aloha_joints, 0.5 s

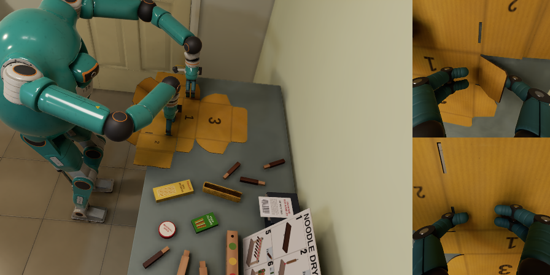R joints 86 40 -78 90 83 -80 -21, 477 -72 852, 0 0 -100, 1 100 0, 41, tips 0 -29 130, 12 29 130, -12 29 131. L joints 80 41 -62 77 82 -83 -41, 553 113 885, 4 -13 -99, 2 99 -13, 41, tips 0 30 130, 12 -28 130, -12 -28 131. Torso joints 474. Base. Camera 556 -1010 1956, 5 63 -77, 99 3 10
[1.394, 0.724, -1.090, 1.344, 1.429, -1.452, -0.721, 0.32, 0.000, 0.030, 0.130, 0.012, -0.028, 0.130, -0.012, -0.028, 0.131, 1.497, 0.693, -1.365, 1.573, 1.446, -1.397, -0.366, 0.32, 0.000, -0.029, 0.130, 0.012, 0.029, 0.130, -0.012, 0.029, 0.131, 0.474, 0.000, 0.000, 0.000]

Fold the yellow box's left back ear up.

[1.452, 0.585, -1.100, 1.264, 1.402, -1.467, -0.653, 0.31, 0.000, 0.028, 0.129, 0.012, -0.028, 0.131, -0.012, -0.028, 0.131, 1.486, 0.679, -1.381, 1.560, 1.434, -1.389, -0.370, 0.42, 0.000, -0.032, 0.132, 0.012, 0.038, 0.135, -0.012, 0.036, 0.135, 0.473, 0.000, 0.000, 0.000]
